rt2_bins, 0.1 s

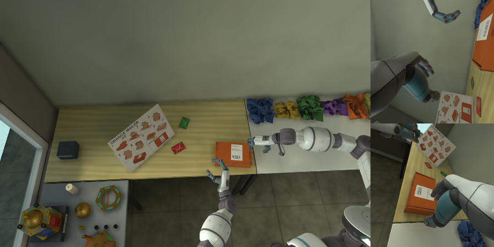R 686 7 989, -1 1 -100, 69 73 0, 69, tips 21 13 153, 30 103 154, 6 103 154. L 675 339 1028, 89 35 -29, -45 68 -58, 60, tips 21 -18 153, 30 -98 155, 6 -98 155. Base. Camera 233 669 2578, 44 -17 -88, -37 -93 -1

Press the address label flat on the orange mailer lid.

0 119 120 134 127 128 115 106 128 128 128 128 128 128 128 128 128 128 128 128 128 128 128 127 128 128 128 128 128 128 128 128 128 128 128 128
